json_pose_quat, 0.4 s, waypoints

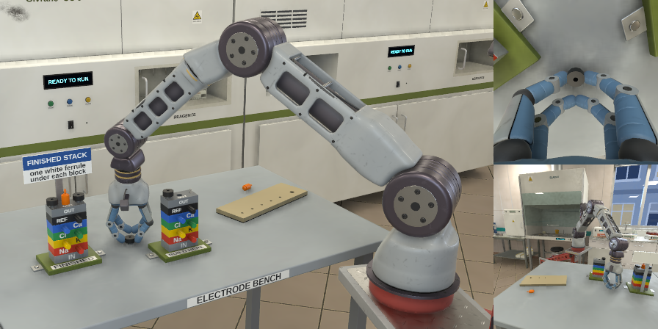R 783 -451 18, -3 -14 -99, 98 -18 0, 17, tips 19 -16 146, 18 17 146, -18 5 143, -18 -6 143. Base. Camera 900 1036 699, -24 -91 -32, -97 25 3
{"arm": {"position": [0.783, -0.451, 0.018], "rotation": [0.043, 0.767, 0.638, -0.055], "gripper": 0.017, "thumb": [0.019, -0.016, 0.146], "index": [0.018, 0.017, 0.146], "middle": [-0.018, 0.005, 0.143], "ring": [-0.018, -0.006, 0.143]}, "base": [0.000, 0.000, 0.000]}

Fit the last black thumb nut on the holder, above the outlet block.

{"arm": {"position": [0.782, -0.450, 0.034], "gripper": 0.003, "thumb": [0.019, 0.000, 0.140], "index": [0.018, -0.006, 0.136], "middle": [-0.018, -0.007, 0.137], "ring": [-0.018, 0.006, 0.137]}}
